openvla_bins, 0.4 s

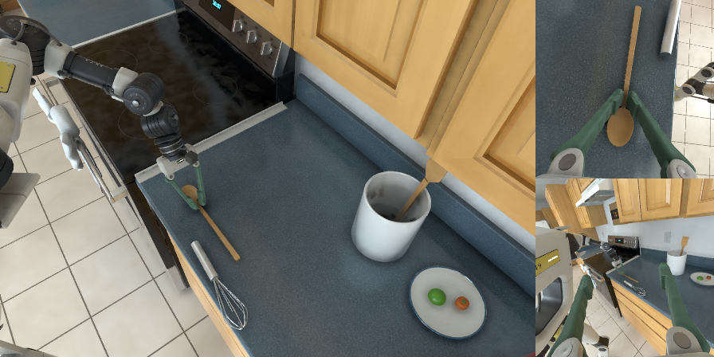R -157 348 321, 5 -71 70, 100 5 -3, 124. L -198 68 1087, 31 85 42, -81 47 -36, 7. Camera 913, -1 -62 -79

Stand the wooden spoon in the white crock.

128 128 128 128 128 128 255 139 117 114 133 133 124 0
